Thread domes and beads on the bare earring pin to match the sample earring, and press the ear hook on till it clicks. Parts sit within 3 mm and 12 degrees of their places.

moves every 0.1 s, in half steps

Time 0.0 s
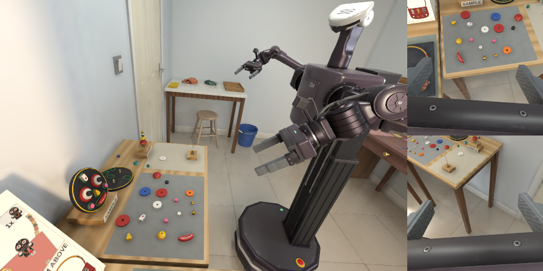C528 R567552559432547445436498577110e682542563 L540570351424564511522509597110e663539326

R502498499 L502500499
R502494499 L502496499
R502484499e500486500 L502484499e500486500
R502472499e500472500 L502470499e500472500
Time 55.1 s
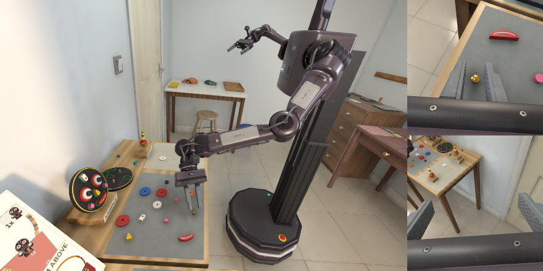C528 R554521596432547444436498577110e669511599 L503634362522564427404500471023e574564395

L497530499501506502500
L497524499
L500514500
L502508499
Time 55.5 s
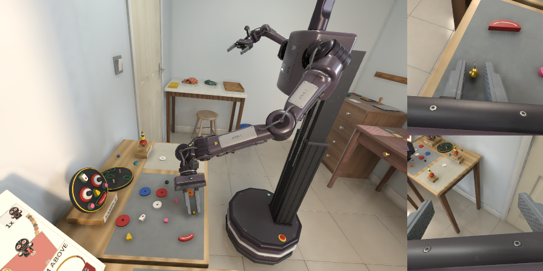C528 R554521596432548444436498577110e669511599 L502639362521564426404500472023e573564397

hold
hold
L502498499500502500477
hold
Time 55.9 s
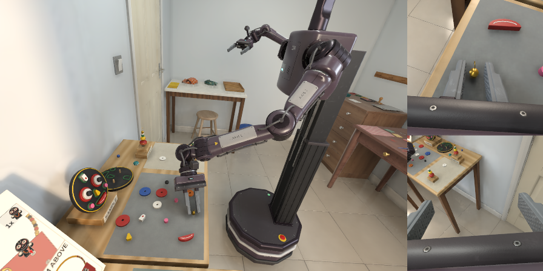C528 R554521596432548444436498577110e669511599 L502639362520564426404500473023e573564397

hold
hold
hold
hold
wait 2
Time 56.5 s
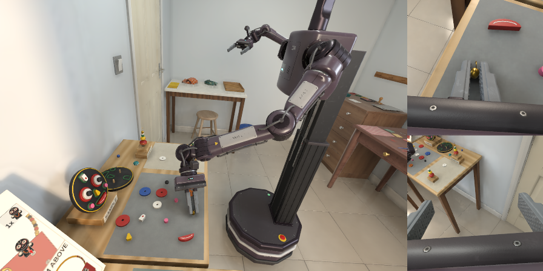C528 R554521596432548444436498577110e669511599 L502639362520564426404500473011e573564397

L501488504501510502500
L500478511501524502500
L503478523500538500500
L501480536500550500500
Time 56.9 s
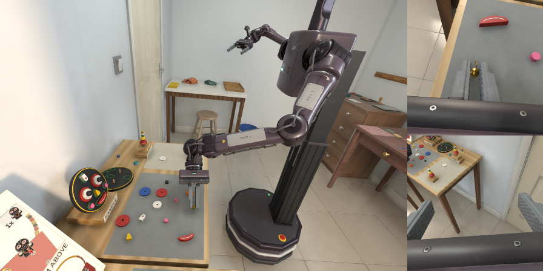C528 R554521596432547444436498577110e669511599 L502635366503564424400499495011e580564390

L497482542500556500500
L496482545500556500500
L497484546500556500500
L497486546500556500500
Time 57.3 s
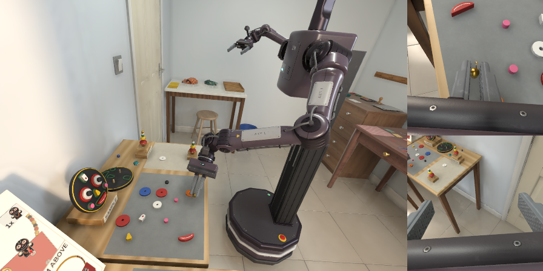C528 R554521596432547444436498577110e669511599 L501631377470564429408499538011e588558377

L497484546500556500500
L497484546502556499500e504444455
L497486546502556499500e502442461
L499486546500558500500e499442466
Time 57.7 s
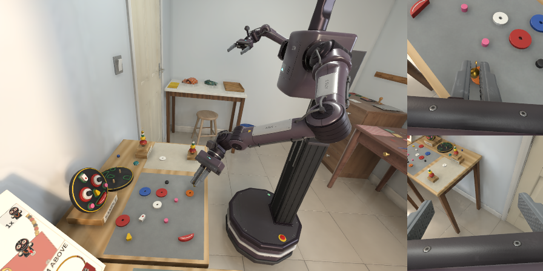C528 R554521596432547444436498577110e669511599 L501628388444565448432500574011e589545367

L499484546500558500500
L500484548500556500500
L500484548501556502500
L500486549503558501500
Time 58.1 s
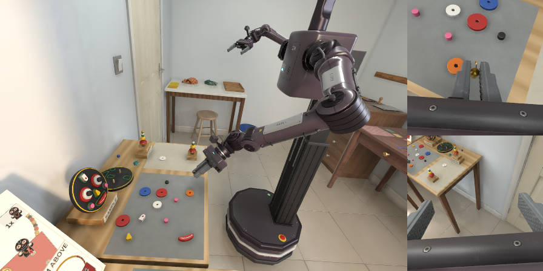C528 R554521596432547444436498577110e669511599 L501625399427565477470500595011e591535361

L500486549502558499500
L500486549500556500500
L500486549501556502500
L500484549500556500500
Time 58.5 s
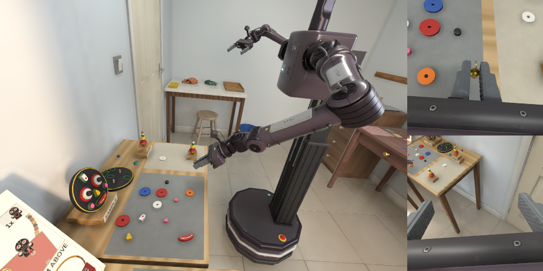C528 R554521595432548444436498577110e669511599 L501622410424564510513500599011e594529358

L500486549500558500500
L502486549502558499500
L502486549502556499500
L502486549500556500500
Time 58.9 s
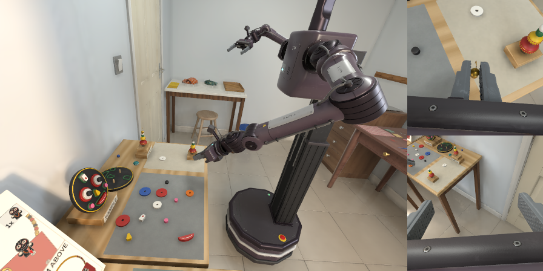C528 R554521595432548444436498577110e669511599 L501619421436564542554499584011e594526358

L502486549500558500500
L504484548500558500500
L505484550502556499500
L505486550499556498500
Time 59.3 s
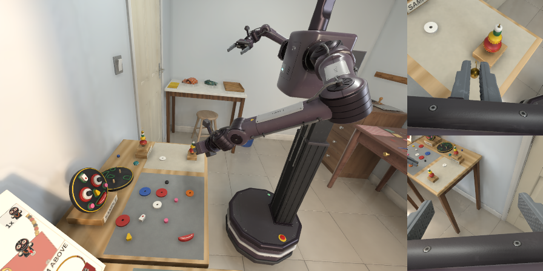C528 R554521595432548444436498577110e669511599 L501616432460564565585499553011e588528360

L504486548500558500500
L504486548500558500500
L506488547499556498500e423500544
L505488545499552498500
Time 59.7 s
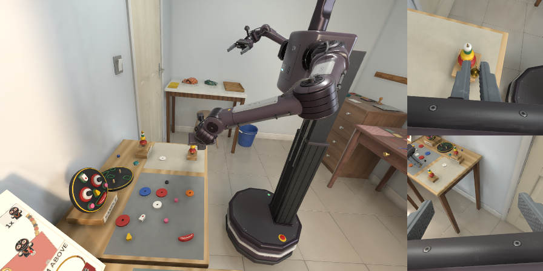C528 R554521595432548444436498577110e669511599 L502613443491564576599499512011e575530367

L503488535500542500500
L505492524500530500500
L504494511500516500500
hold
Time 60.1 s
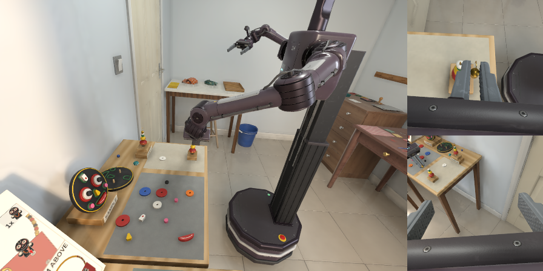C528 R554521596432548444436498577110e669511599 L502612447506564576600499493011e564528375

hold
hold
L488500513
L476502527499502503500
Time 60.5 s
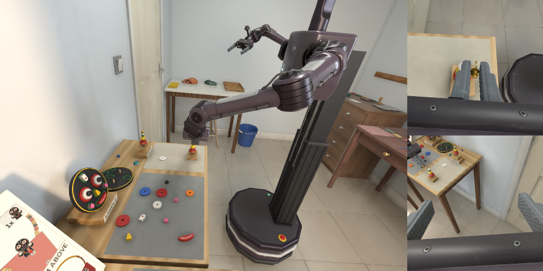C528 R555521595432548444436498577110e669511599 L501612449506564576600499493011e563529376

L477506529
L482510520
L491512510
L500514500
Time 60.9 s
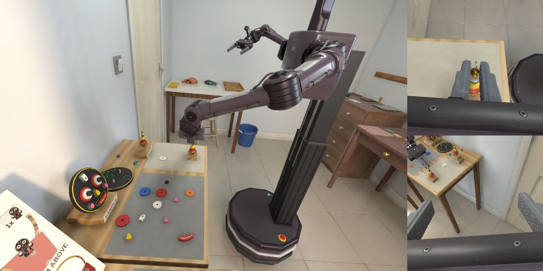C528 R554521596432548444436498577110e669511599 L497614453506565576600500492011e559530381

L503512497
L504510499
L502506499
hold
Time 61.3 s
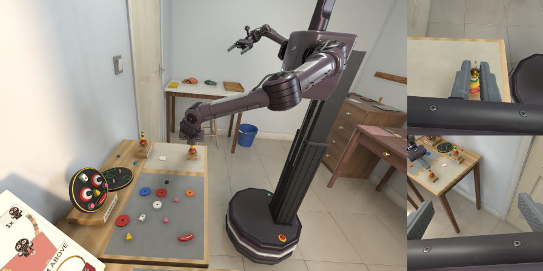C528 R555521596432547444436498577110e669511599 L497616453506564576600500492011e559531382

hold
L503500497
L503494497
hold
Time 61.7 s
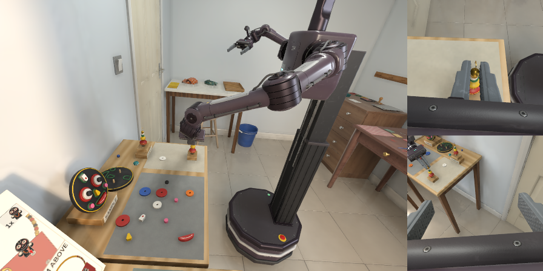C528 R554521596432548444436498577110e669511599 L497615453506565576600500492011e559531381

hold
hold
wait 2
L502496499
hold
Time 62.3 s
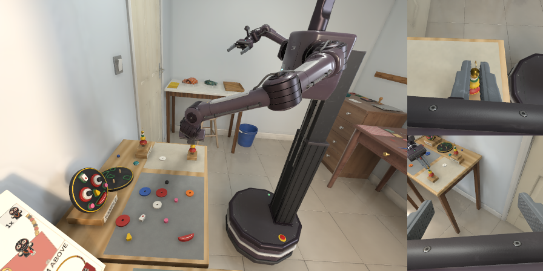C528 R554521596432548444436498577110e669511599 L497615453506565576600500492011e559531381

hold
hold
L501500497
L501504497500500500514
L502504499500500500512
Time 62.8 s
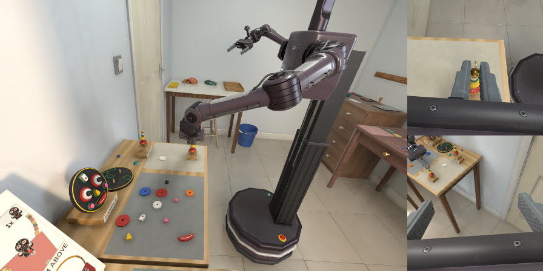C528 R554521596432547444436498577110e669511599 L497615453506565576600500492011e559531382

hold
hold
hold
hold
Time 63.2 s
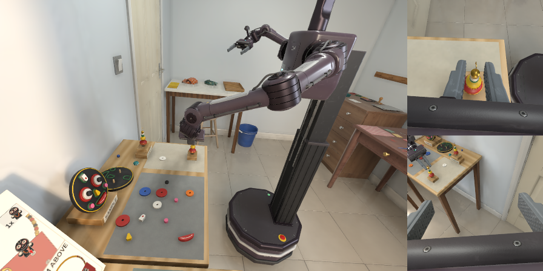C528 R554521596432548444436498577110e669511599 L497616453506565576600500492023e559531382

L503494497
L503476497
L503456497
L510436487
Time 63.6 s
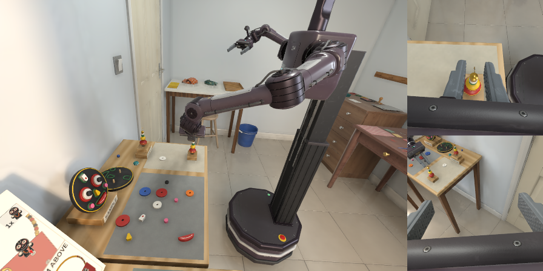C528 R554521596432548444436498577110e669511599 L498609453506565576600500492023e560529379

L521424472
L532426457
L541438445502500499540
L545448439502500499540
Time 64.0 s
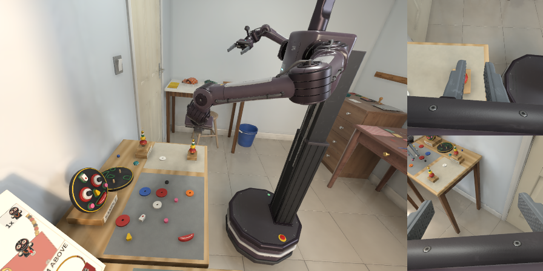C528 R554521596432547444436498577110e669511599 L505594443505565576600500493023e569521369

L545458439500500500540
L538470450500502500540
L526480464502502499533
L514490481
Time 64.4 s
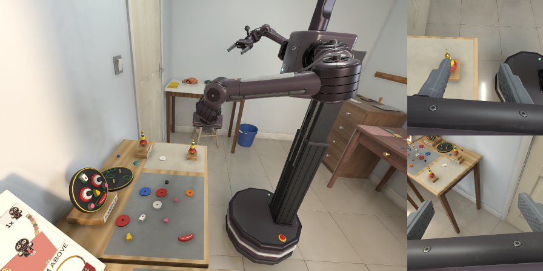C528 R554521595432547444436498577110e669511599 L512588433506564576600500493063e578517362

L505496496500500500500
hold
hold
hold
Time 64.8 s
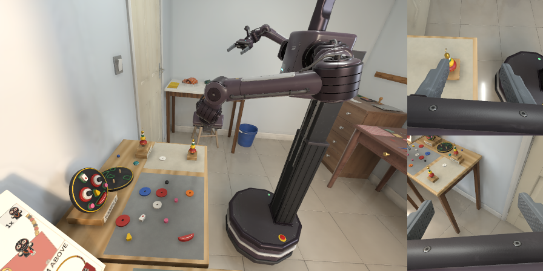C528 R554521596432548444436498577110e669511599 L512588433506565576600500493066e579517362

hold
hold
hold
L502500499
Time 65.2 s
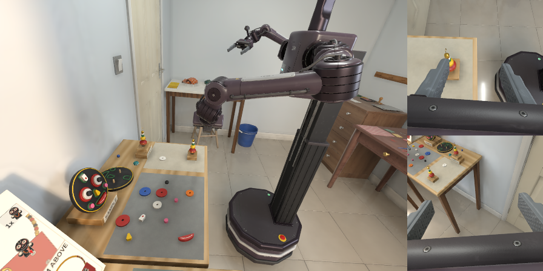C528 R554521595432548444436498577110e669511599 L512588433506564576600500493066e579517362

hold
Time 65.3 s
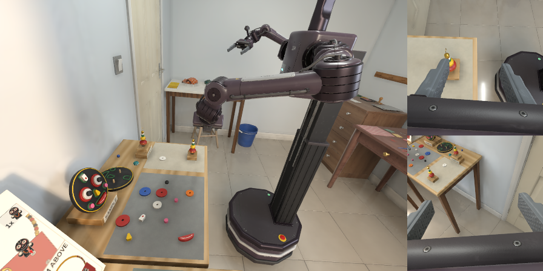C528 R554521595432548444436498577110e669511599 L512588433506564576600500493066e579517362

hold
hold
hold
hold
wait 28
done
